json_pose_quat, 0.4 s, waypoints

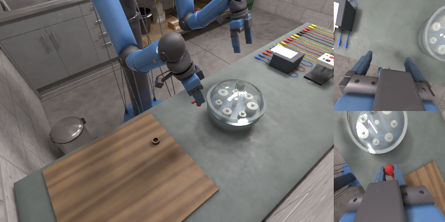R 572 -199 188, 24 32 -92, 88 -48 6, 27. L 508 209 184, 39 0 -92, 0 -100 0, 94. Base. Camera 850 -601 663, -49 44 -75, 71 70 -5
{"right": {"position": [0.572, -0.199, 0.188], "rotation": [0.077, -0.839, -0.506, -0.187], "gripper": 0.027}, "left": {"position": [0.508, 0.209, 0.184], "rotation": [0.001, -0.980, 0.000, -0.199], "gripper": 0.094}, "base": [0.000, 0.000, 0.000]}

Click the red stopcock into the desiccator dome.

{"right": {"position": [0.631, -0.063, 0.258], "rotation": [0.084, -0.839, -0.504, -0.187], "gripper": 0.016}}
